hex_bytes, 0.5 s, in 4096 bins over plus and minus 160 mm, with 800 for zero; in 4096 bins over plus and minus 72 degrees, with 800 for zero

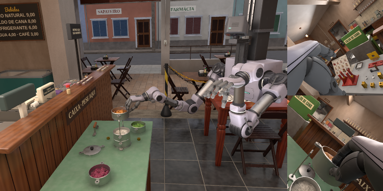R -118 557 1355, -53 84 -13, -79 -55 -26, 0, tips 15 41 123, 21 54 125, 5 51 125, -12 58 121, -28 49 110. L 297 303 825, -49 82 -28, 74 57 36, 96, tips 15 12 123, 26 -105 124, 5 -106 125, -16 -106 122, -40 -102 103. Base. Camera 1601, -1 31 95, 100 3 0

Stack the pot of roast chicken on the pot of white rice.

8007CB866800800800FFF800800800800800800800800800800800800800800800800800800800800800000800800800800800800800800800800800800800800800800800800
